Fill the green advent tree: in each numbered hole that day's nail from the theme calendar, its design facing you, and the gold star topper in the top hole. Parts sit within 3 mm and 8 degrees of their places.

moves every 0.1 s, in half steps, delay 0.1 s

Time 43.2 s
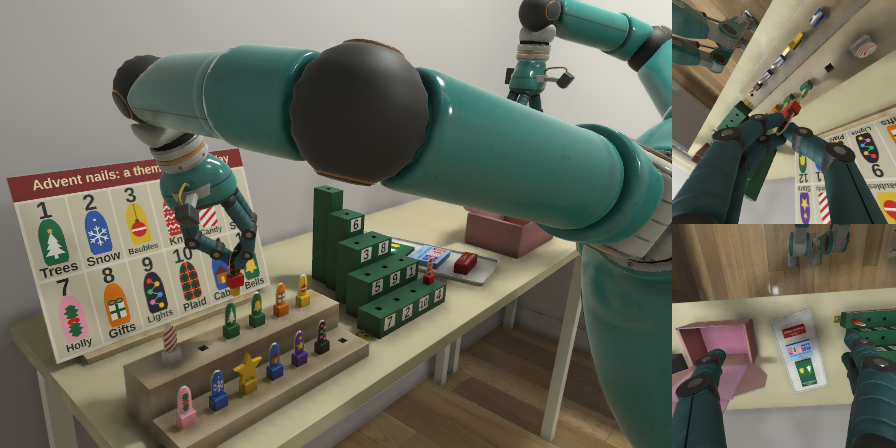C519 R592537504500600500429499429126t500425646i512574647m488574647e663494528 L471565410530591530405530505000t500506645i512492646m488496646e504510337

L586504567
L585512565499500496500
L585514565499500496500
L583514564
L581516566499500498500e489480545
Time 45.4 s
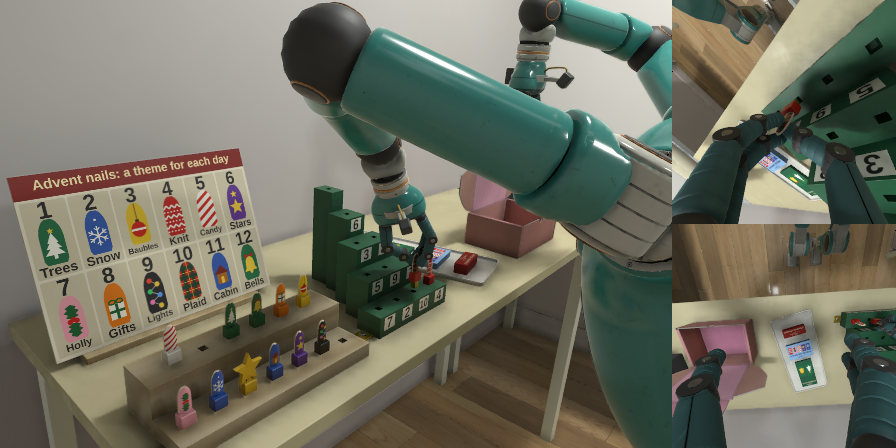C519 R592537504499600500429499429126t500425646i512574647m488574647e663494528 L539586463536590524407536505000t500506645i512492646m488496646e498501384

L500506500
L500506500
L498508501
L498508501
L500510500
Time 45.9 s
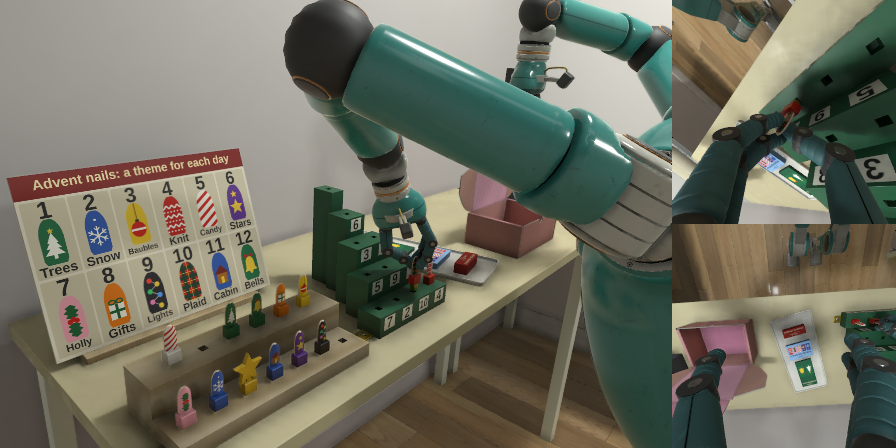C519 R593537504499600500429499429126t500425646i512574647m488574647e663494528 L538588463535590526406535505000t500506645i512492646m488496646e498500384

L500512500
L500514500
L500514500
L500512500
hold
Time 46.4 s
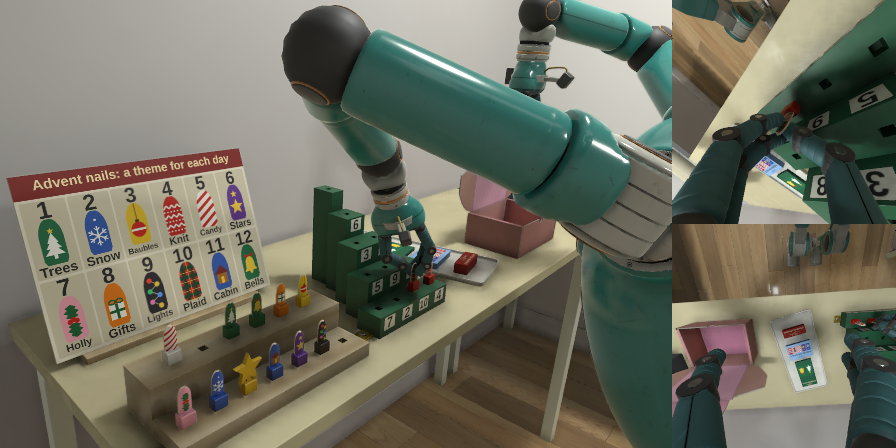C519 R592537504499600500429499429126t500425646i512574647m488574647e663494528 L538591463535590526406535505000t500506645i512492646m488496646e498501385

hold
Lt500498499
L500500500t500499500i500501500m500501500
Lt500501500i500499500m500499500
Lt500502500i500498500m500498500
L500498500t500504500i500496500m500496500
L500496500t500505500i500495500m500495500
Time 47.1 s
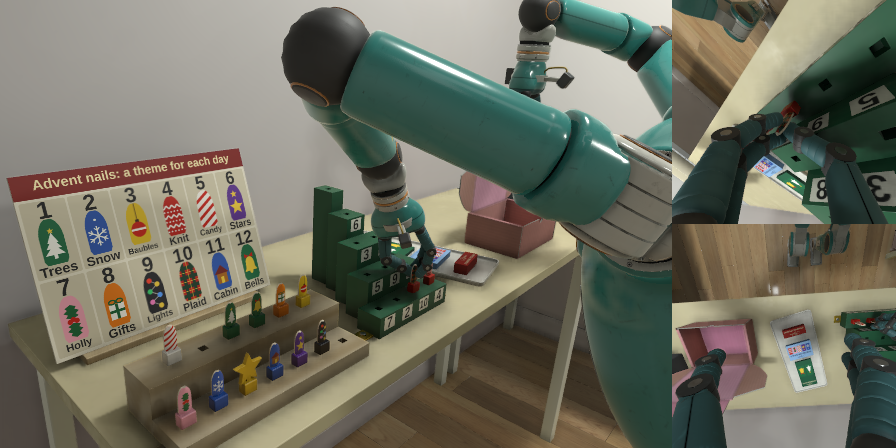C519 R592537504499600500429499429126t500425646i512574647m488574647e663494528 L538592463535590526406535505000t500507645i512491647m488495646e498502386

L500488500t500512500i500489500m500488500
L499478498i500492500m500489501
L493462492m500491501
L482452481503500501500t500505501m500495501
L462458459t500502500
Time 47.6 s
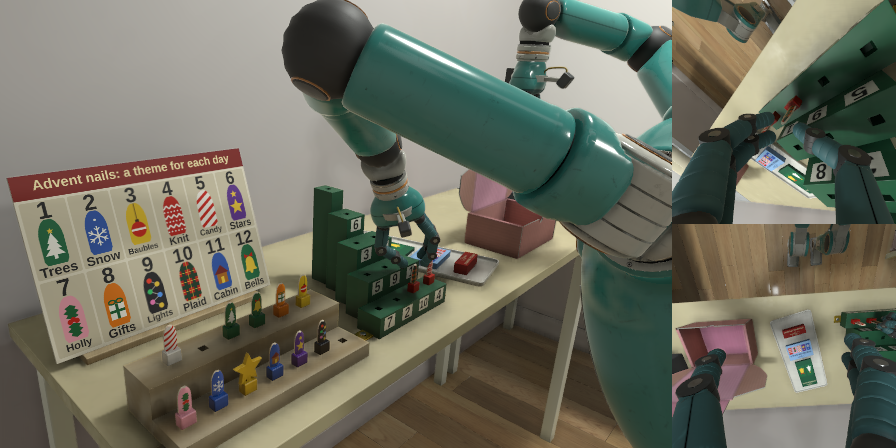C519 R593537505499600500429499429126t500425646i512574647m488574647e663494528 L537585462535590526406535505020t500519645i512481647m488483646e498500383

L444470439
L435480428500500500500m500499500
L433486426501500502500
L433490426e513516412
L433494426
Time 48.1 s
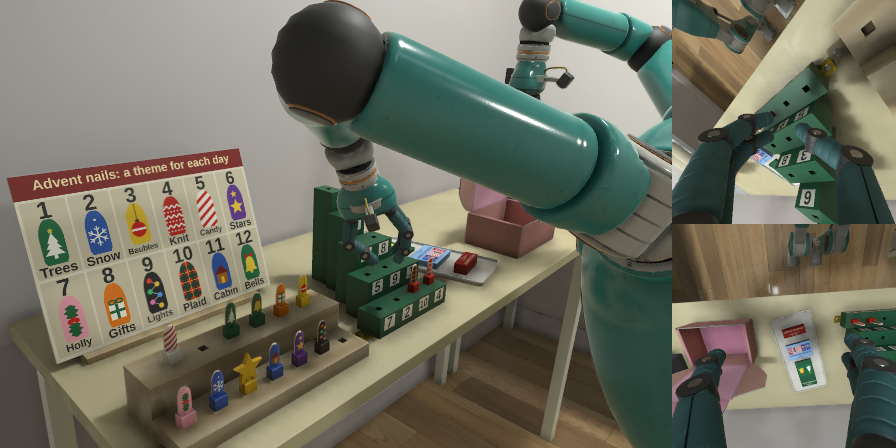C519 R592537504499600500429499429126t500425646i512574647m488574647e663494528 L521578444533590528406533505022t500520645i512481647m488481647e498503358

L433496426501500502500
L433498426
L430500425
L433502426501500502500
L433504426
